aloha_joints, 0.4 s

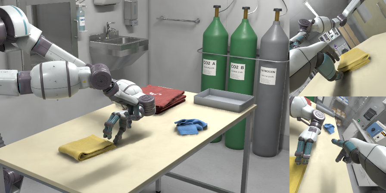R joints 100 14 -78 63 84 -56 -18, 883 122 155, 0 -1 -100, 47 89 0, 0, tips 81 108 104, 24 71 157, 8 54 93. L joints 67 38 -45 64 131 -78 -93, 751 182 46, -2 -64 -77, 3 76 -64, 48, tips 21 -24 154, 30 -92 155, 6 -92 154. Torso joints 472. Base. Camera 1885 -1125 764, -56 77 -29, 81 59 0
[1.167, 0.663, -0.778, 1.125, 2.292, -1.355, -1.626, 0.40, 0.021, -0.024, 0.154, 0.030, -0.092, 0.155, 0.006, -0.092, 0.154, 1.751, 0.241, -1.354, 1.100, 1.475, -0.986, -0.310, 0.00, 0.081, 0.108, 0.104, 0.024, 0.071, 0.157, 0.008, 0.054, 0.093, 0.472, 0.000, 0.000, 0.000]

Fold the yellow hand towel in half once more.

[1.165, 0.658, -0.777, 1.139, 2.285, -1.341, -1.615, 0.40, 0.022, -0.024, 0.154, 0.029, -0.092, 0.155, 0.006, -0.092, 0.154, 1.751, 0.241, -1.354, 1.100, 1.475, -0.986, -0.310, 0.00, 0.034, 0.051, 0.096, 0.023, 0.072, 0.156, 0.008, 0.054, 0.093, 0.472, 0.000, 0.000, 0.000]
